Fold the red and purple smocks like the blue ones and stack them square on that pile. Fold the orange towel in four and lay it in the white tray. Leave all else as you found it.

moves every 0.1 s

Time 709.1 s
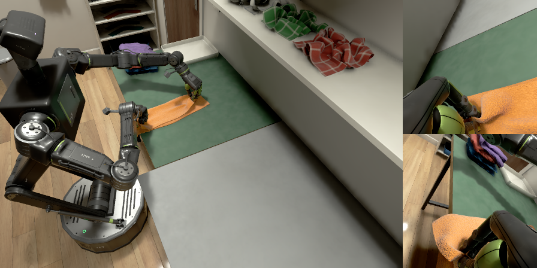C549 R422738475500600504501496600002t516530625i522546624m504547626r488547622l472549610e433697374 L490738521504600498416504554000t515466625i524452625m505450625r488453622l472451610e397703554

R500506499500501500500 L499506498500500501500
R499504499 L499504498
R499502498
hold
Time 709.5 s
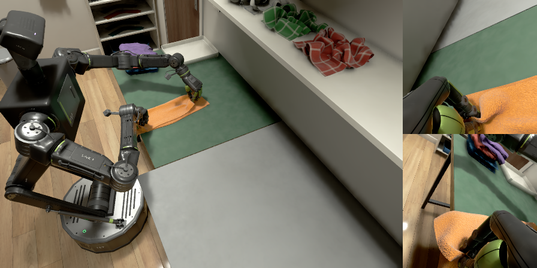C549 R422740474500600503502497600002t516530625i522546624m504547626r488547622l472549610e432699373 L490740521503600498416504554000t515466625i524452625m505450625r488453622l472451610e397704553

hold
hold
Rt502525491i497491496m501496497r499503500l499503500 Lt503474490i496510496m499505497r499497501l499497500
Rt500509497i499507502m500510500r499512501l498512502 Lt501493497i498495501m499490501r499489501l497486502
Rt500491500i501527503m500524501r499527501l498525501 Lt501514500i499474502m499478501r499471501l498473501
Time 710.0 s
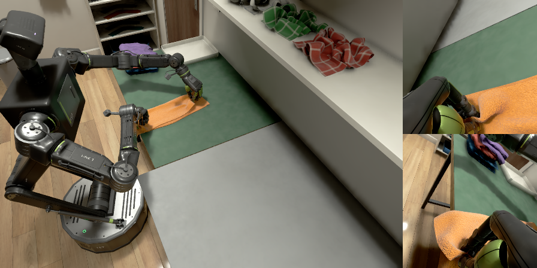C549 R422740474500600504502496600005t515532624i521551626m504553625r487555623l470556611e432699373 L490740521503600498416504554004t513466625i522449626m504445626r487446623l470442611e397704553

Rt500483500i500527501m500525500r499530501l501527499 Lt502522499i500467501m501475500r500471501l500472500
Rt500480501i499526498r501519499l502519498 Lt501524500i499472498m501482499r501482499
Rt500490500i499512498m500512499r501508498l502510498 Lt500513500m500487499r501490498l501489498
Lt500504500i499496499r501494499l502495499
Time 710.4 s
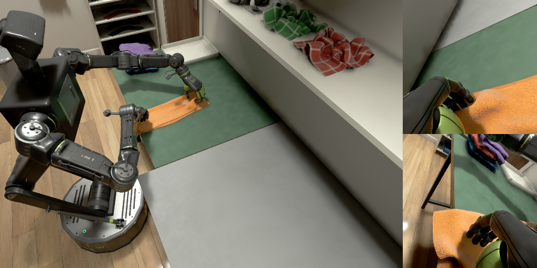C549 R422740474500600503502497600049t515514624i521579625m504577625r487579622l472581609e432698373 L490741521503600498416504554055t515489625i521418625m504420625r487420622l471417610e397704553

Ll502497499
Lr500498500
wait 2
R499499498 L500499498
hold
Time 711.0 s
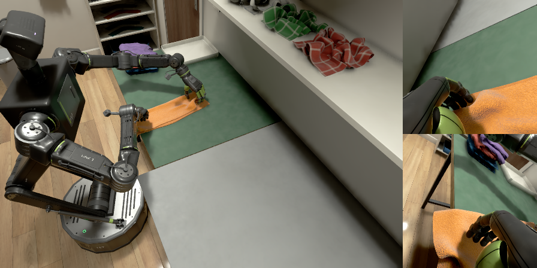C549 R422740474500600503502497600051t515514624i521579625m504580625r487580621l472581609e432698373 L490741520503600498416504554056t515489624i521418625m504418625r487417622l473415609e397704553

R499499498 L500498498
R499498498
L500498499
R500499498 L501498498
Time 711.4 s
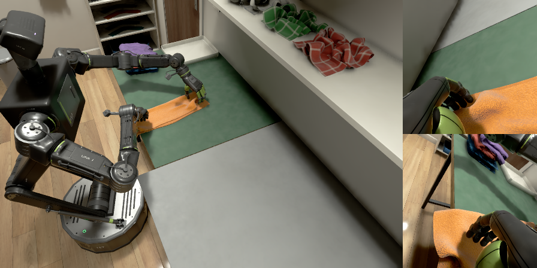C549 R422740474500600504502496600051t515514624i521579625m504580625r487580621l472581609e432698373 L491740520503600498416504554056t515489624i521418625m504418625r487417622l473415609e398704553

hold
R499499498
R499499498 L500498499
R499498498
R499498498 L500498498
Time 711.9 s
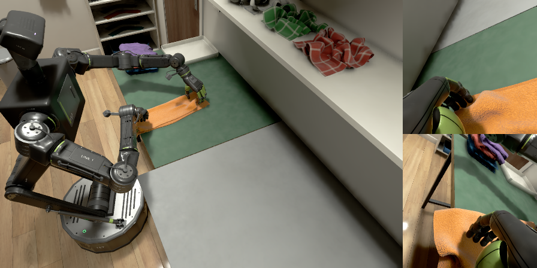C549 R422740473500600504502496600051t515514624i521579625m504580625r487580621l472581609e432698372 L491740520503600498416504554056t515489624i521418625m504418625r487417622l473415609e398704553

R499499498 L500498498
R499499498
R499499498 L500499499
hold
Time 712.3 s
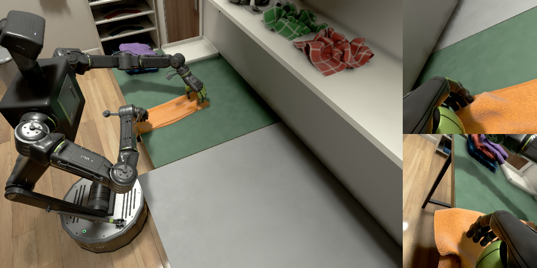C549 R422740473500600504502496600051t515514624i521579625m504580625r487580621l472581609e432698372 L491740520503600498416504554056t515489624i521418625m504418625r487417622l473415609e399704552

L500498499
hold
hold
hold
R499498499498502500500 L500496499498500497500
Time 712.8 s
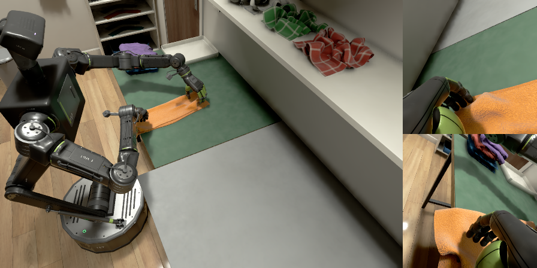C549 R422740473500600503502497600051t515514624i521579625m504580625r487580621l472581609e432698372 L492740520503600497416504554056t515489624i521418625m504418625r487417622l473415609e399704552

R498496499496504500500 L501493498496499493500
R497496499493505500500 L502492499495497490500
R497496500491506500500 L503493499494496489500
R498499499491506501500 L503496499494497490500
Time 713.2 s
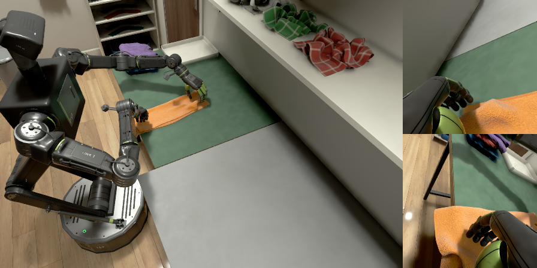C549 R421739472499600492510508599051t515514624i521579625m504580625r487580621l472581609e434696377 L494737519518598490416521550056t515489624i521418625m504418625r487417622l473415609e394707554

R498501499492505501500 L503500498495497492500
R498504498493504501500 L503504498497496494500
R498507498494504501500 L503507498498497496500
R499507499495503500500 L502508498498498497500
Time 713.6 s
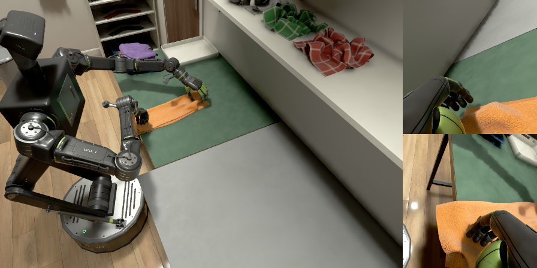C549 R421741472497598482517519597051t515514624i521579625m504580625r487580621l472581609e435695382 L496740519527595486416530545056t515489624i521418625m504418625r487417622l473415609e391710554

R499505499496501500500 L501506498499498498500
R499502499
hold
hold
R500500500m501499500 L497501500
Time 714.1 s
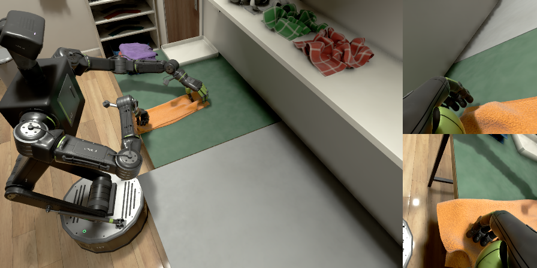C549 R421742472497598479517521596051t515514624i521580625m504580625r487580621l472581609e435695383 L496741519528595486415531543056t515489624i521418625m504418625r487417622l473415609e390711554

R500500502 L495500500t500499500
R501499504 L493500501
R502499506 L491500502
R502499506m500501501 L490499503t501503500
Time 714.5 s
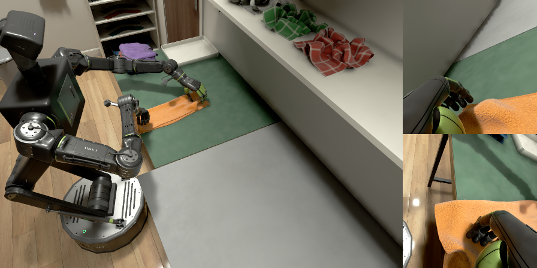C549 R422743473497598479517521596049t515514624i521578625m505578625r487580621l472581609e435695385 L494741519528595486416531543053t515486624i521418625m504418625r487417622l473415609e388712556

R502499506 L490499503
R502499506m499502501 L491499502t500505500
R502499506 L491500502t500505500
R501500506i500502501m499503500 L491500502t500506500
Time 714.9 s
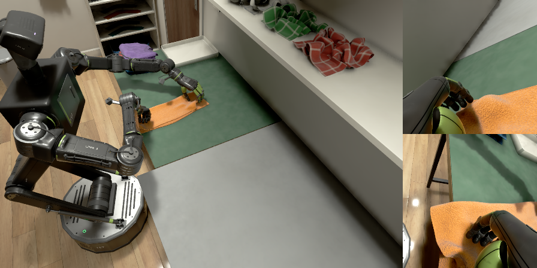C549 R423742476497598479517521596049t515514624i521578625m504578626r487580621l472581609e435695388 L490741521528595486415531543053t515486624i521418625m504418625r487417622l473415609e384712558

R501500505 L493499502
R501499503i500503500m500503500 L494499501t501506500
R501499502i500504500 L495499501t501507500
hold
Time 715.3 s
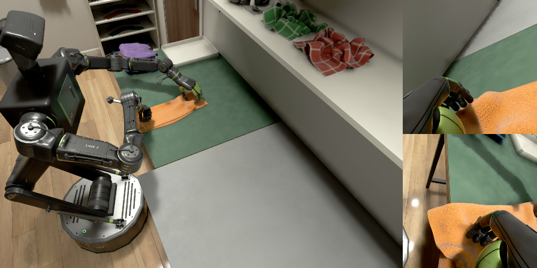C549 R423742478497598479517521596050t515514624i521579625m504579625r487580621l472581609e435695390 L488741522528595486416531543054t515487624i521418625m504418625r487417622l473415609e382711559

hold
hold
Lt500507501
hold
L499500499
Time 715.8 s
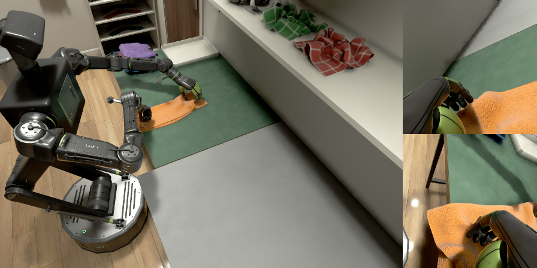C549 R423742478497598479517521596050t515514624i521579626m504579625r487580621l472581609e435695390 L488741522528595486416531543055t516488625i521418625m504418625r487417622l473415609e382711559

Rm501502501 Lt499506500
R499500499 L498500500
R498500497 L497500500
R497499494m500502500 L496500500t500507499
R496500492i500502500 L495500501500500499500t500507499
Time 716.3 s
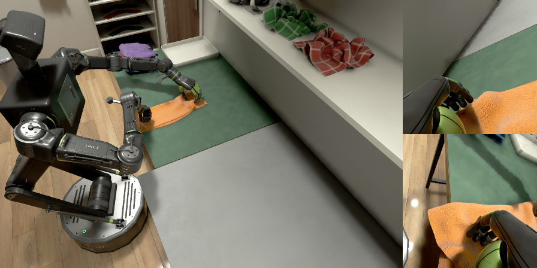C549 R423742477497598480517521596052t515514624i521581626m504581626r487580621l472581609e435695389 L487741522528595486415531543055t515488625i521418625m504418625r487417622l473415609e382711560

R496500491 L494500501
R495500491i500499500m500499500 L493499501499500499500
R496500491m500498500 L493499500t500507500
R496500491i500497500m500497500 L494500500
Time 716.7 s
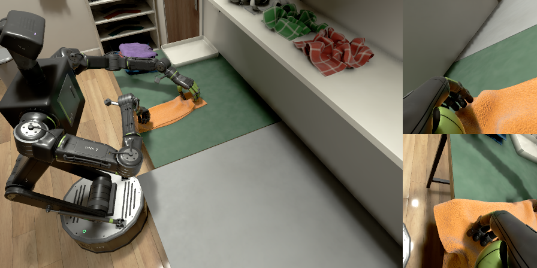C549 R422742474497598480517521596053t515514624i521583626m504582626r487580621l472581609e435695386 L485741523529594485416533543057t514490624i521418625m504418625r487417622l473415609e379711561

R496500491i500496499 L495500500500500499500
R497500492m500497499e500498495 L495500500t501505500
R497500494i500497499e501496496 L495500500
R498499496i501498500 L496500500
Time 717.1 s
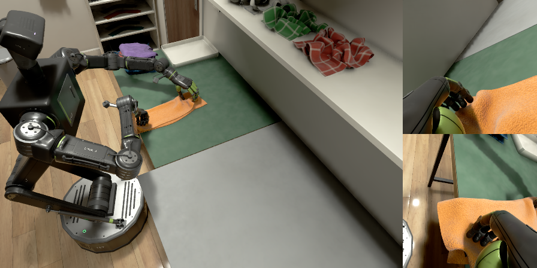C549 R420743471497598479517521596050t515514624i521579625m504580625r487580621l472581609e435694383 L483741523530594485416534543057t514490624i521418625m504418625r487417622l473415609e377711562

R498499497m500498500 L497500500499500499500t501504500
Ri500499501
L498499499500500500500
Rm499499500 Lt502505500
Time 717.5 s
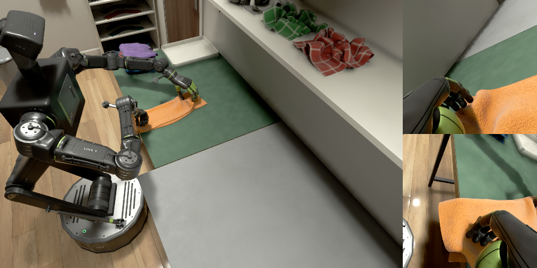C549 R420742471497598479517521596049t515514624i521578625m504578625r487580621l472581609e435694383 L483741523531594484416534543056t514489624i521418625m504418625r487417622l473415609e377711562

Rm499500500
Ri500501500
L499500498
L500500498501500502500t502504501
Rm500501501 L500501498502500505500
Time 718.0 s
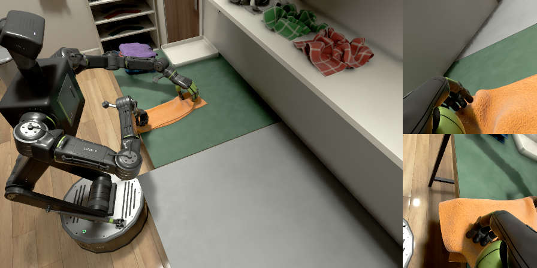C549 R420742471497598479517521596049t515514624i521579626m503578625r487580621l472581609e435694383 L483741523528595485416532543056t515489625i521418625m504418625r487417622l473415609e377711562

L501502499504500508500
Rm501501501 L501502499506500510500t502504500
Rm501501500 L501502499506499510500
Ri500501500 L501502499505499509500
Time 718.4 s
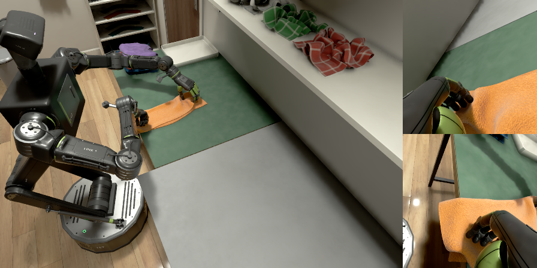C549 R420742471497598479517521596050t515514624i521579626m504579626r487580621l472581609e435694383 L483742523514599493412516545055t516488625i521418625m504418625r487417622l473415609e384709560

L501501499503500507500
Rm500502500 L500500499502500505500
L499499499502500503500
hold
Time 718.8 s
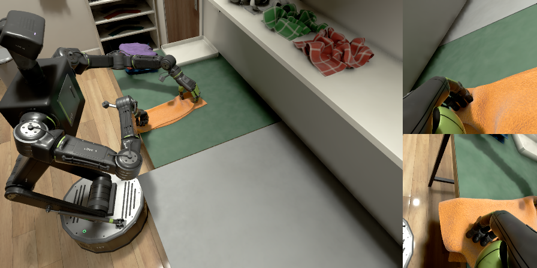C549 R420742471497598479517521596050t515514624i521579625m504579625r487580621l472581609e435694383 L483743523507600496411508545057t516490625i521418625m504418625r487417622l473415609e388707559

Lt500503499r500502500l500502500
L500499500t499495500i500503500m500502500r500506500l500506500
Lt500488499i500506500m500504500
Lt500486499i500507499r500505500l500504500
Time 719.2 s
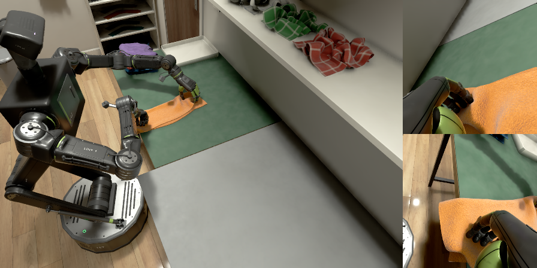C549 R420742471497598479517521596050t515514624i521579625m504579625r487580621l472581609e435694383 L484743523507600496411508545048t516484624i521422625m504420625r487422622l473421609e388707559

Lt500491499m500504499r500504500l500503500
Li500504500m500504500r500506500l500505500
Lt499500500m500504500l500505500
Lt499501500r500504500l500504500
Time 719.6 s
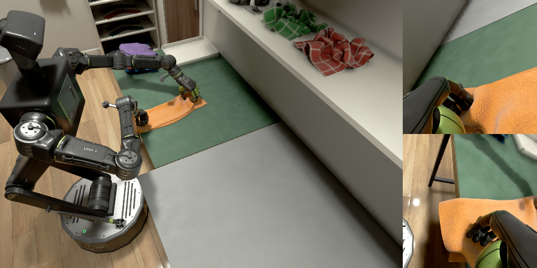C549 R420742471497598479517521596050t515514624i521579625m504579625r487580621l472581609e435694383 L484743523507600496411508545038t516479624i520426625m504425625r487428622l473426609e388707559

Rm499501500 L500499498t499504500i500498500m500499500r500499500l500499501
Ri500502499 L502499497t499509501i501492501m500493501r500491500l500491501
L505499497t500513501i501488500m500489500r500486500l500487500
L507499496t500512501i500489500m500490500r500486500l500487499
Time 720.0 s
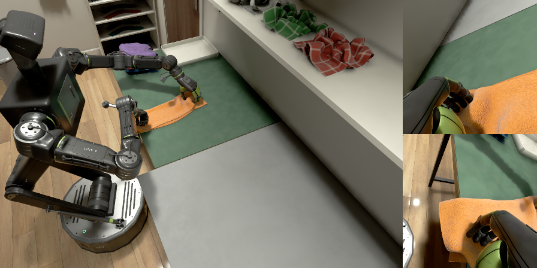C549 R420742471497598479517521596051t515514624i521580625m503579625r487580621l472581609e435694383 L486743523508600496411508545056t515488625i521417626m504417625r487418622l472416610e389707558

Ri500501500 L507499496t500510500
L507499496t500508499
Ri500500501 L508499496
Rm501501500 L508499496
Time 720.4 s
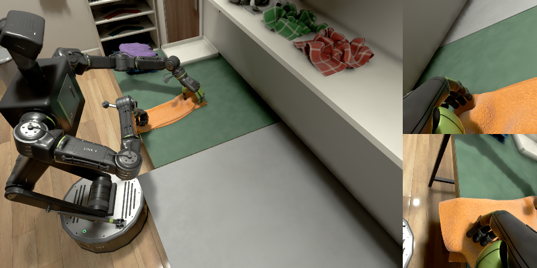C549 R420742471497598479517521596051t515514624i521580625m503579625r487580621l472581609e435694383 L489743521507600496411508545070t516498624i521413625m504413625r487412622l472410609e393708555

Rm501501501 L508499496t499499500
L508499496t499498500
L508498496t499497501
L507499496t499496501
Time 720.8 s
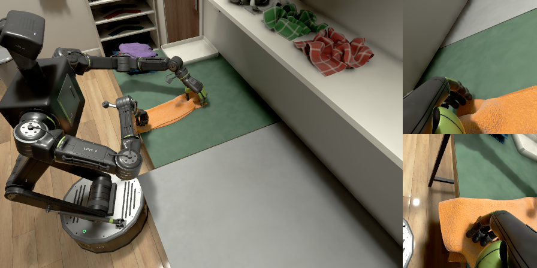C549 R420742471497598479517521596051t515514624i521580625m504579626r487580621l472581609e435694383 L493743520507600496411508545070t515498624i521412625m504413625r487412622l472410609e396707552

Ri500499500m500501500 L507499496t500495501
L508498496t500494500
L508499496t500494500
L506499496t500495500
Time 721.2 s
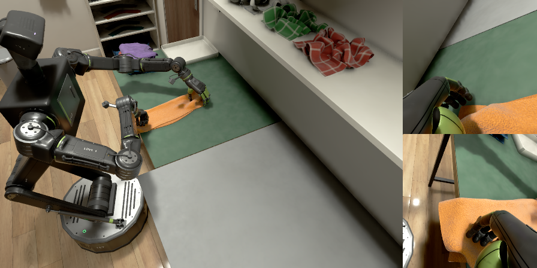C549 R420742471497598479517521596050t515514624i521579625m504579626r487580621l472581609e435694383 L496743519507600496411508545067t515495624i521412625m504413625r487412622l472410609e399707550

L504499497
L503499498t500496500
Lt500496500
L500499499500500500500
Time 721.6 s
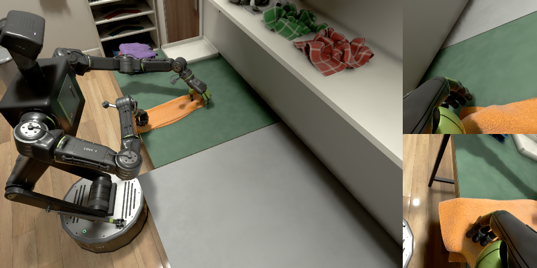C549 R420742471497598479517521596050t515514624i521579625m504579626r487580621l472581609e435694383 L498743518507600496411508545066t515494624i521412625m504413625r487412622l472410609e401707548

Lt500496500
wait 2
R500496499m499501499e500498500 L500496499e501495501
R500490499e500492500 L500489499e501488501
R499483499m500501500e500484500 L500482499e501483500
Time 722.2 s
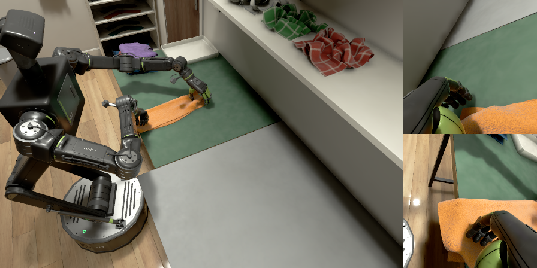C549 R420741471497598479517521596051t515514624i521579625m503580625r487580621l472581609e435693383 L498741518507600496411508545063t515491624i521412625m504413625r487412622l472410609e401704549

R499476499m500500501e500479500 L499476498t500501500e501480500
R499475499e501478500 L498474499t500503500e501479500
R499477499m500499500e500479500 L499476499e501479499
R499478499e500479500 L499478499e501479499
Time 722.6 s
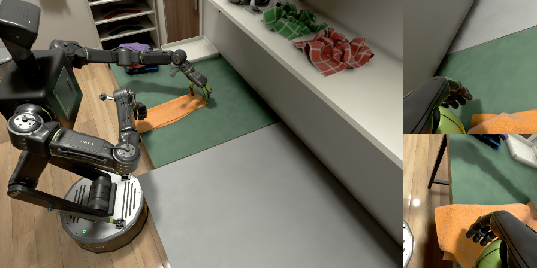C549 R420730471497598479517521596051t515514624i521579625m504580626r487580621l472581609e435683383 L498731518507600496411508545065t515493624i521412625m504413625r487412622l472410609e401695549

R499478499e500479500 L499478499e501479499
R499479499e500480500 L499479499e501480499
R499480499e500481500 L499479499e501480499
R499480499e500481500 L499480499e501480499
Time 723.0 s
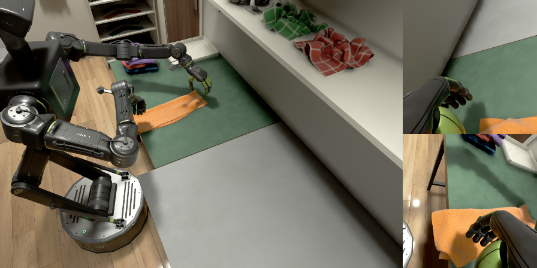C549 R420721471497598479517521596050t515514624i521579625m504580625r487580621l472581609e435674383 L498722518507600496411508545065t515493624i521412625m504413625r487412622l472410609e401686549

R499480499e500481500 L499479499e501480499
R499484499e499483500 L499483499e501482498
R499490499e499488500 L499489499e500487497
hold
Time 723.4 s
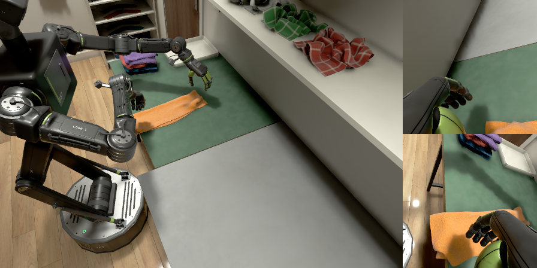C549 R420715471497598479517521596050t515514624i521579625m504580625r487580621l472581609e435667383 L498715518507600496411508545065t515493624i521412625m504413625r487412622l472410609e401678549

hold
hold
R499498499
hold
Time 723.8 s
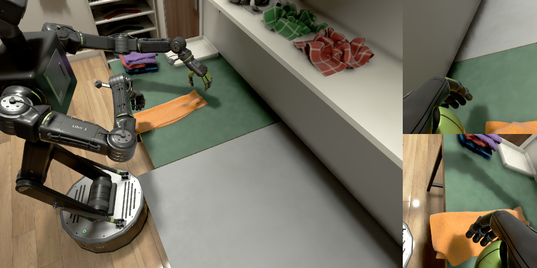C549 R420715471497598479517521596050t515514624i521579625m504580625r487580621l472581609e435667383 L498715518507600496411508545065t515493624i521412625m504413625r487412622l472410609e401678549

B497499503
B487498514
B473496531
B460492546
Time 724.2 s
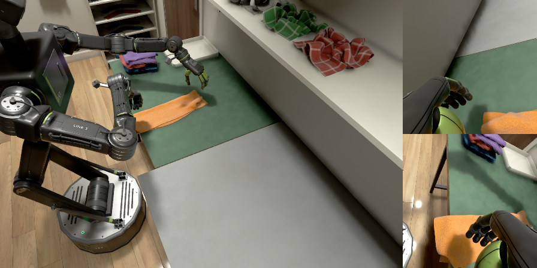C549 R415715473497598479512521597050t515514624i521579625m504580625r487580621l472581609e432667386 L490716524506600496409507541065t515493624i521412625m504413625r487412622l472410609e390678550

B450490557
B444489563
B444489564
B448489560
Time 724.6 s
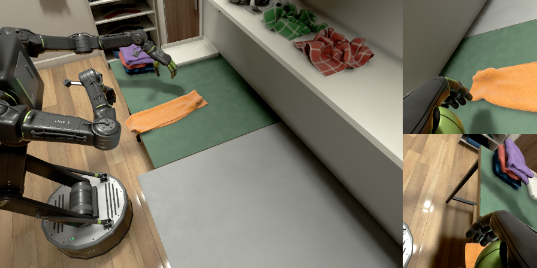C549 R383714477502598479494521598050t515514624i521579625m504580625r487580621l472581609e419667395 L448714541508600498403508523065t515493624i521412625m504413625r487412622l472410609e347678549

B457491550
B468493538
B482496522
hold
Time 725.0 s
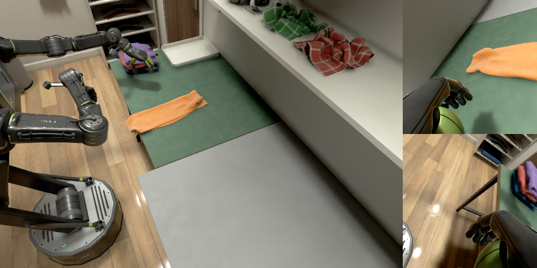C549 R365714476505598480483521596050t515514624i521579625m504580625r487580621l472581609e410667399 L422714547508600499401509512065t515493624i521412625m504413625r487412622l472410609e321678543

hold
hold
hold
hold
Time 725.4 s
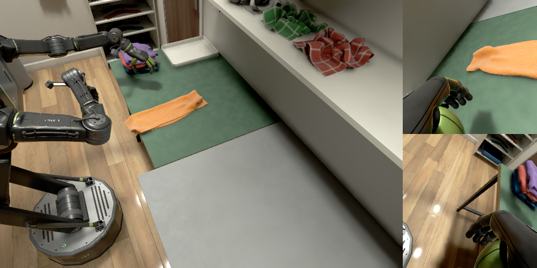C549 R367715478504598479483521596050t515514624i521579625m504580625r487580621l472581609e410667400 L423716549508600498401508512065t515493624i521412625m504413625r487412622l472410609e321678544

hold
L498498498
hold
hold
